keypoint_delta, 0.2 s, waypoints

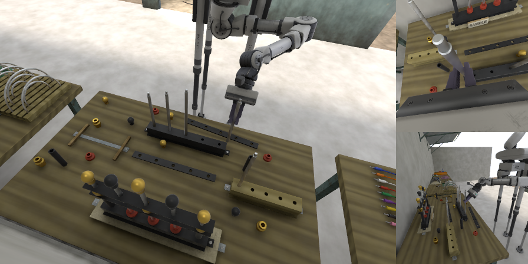R 161 530 481, -22 70 -68, -95 -1 30, 12. Base. Camera 1556, 4 78 62, 100 -5 0

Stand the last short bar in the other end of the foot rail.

R476510503490499503512499496 B500500500
